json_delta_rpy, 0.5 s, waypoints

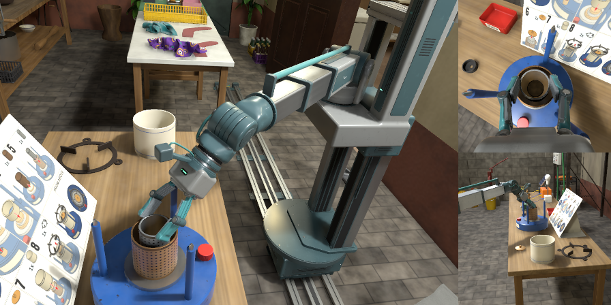R 732 633 179, 62 33 -71, 47 -88 1, 56. Camera 723 1082 637, -21 -81 -55, -98 18 10

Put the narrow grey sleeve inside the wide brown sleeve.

{"arm": {"position": {"x": -0.1, "y": -0.1, "z": -1.1}, "rotation": {"roll": 0.0, "pitch": 0.4, "yaw": 0.0}, "grip": 0.72}}
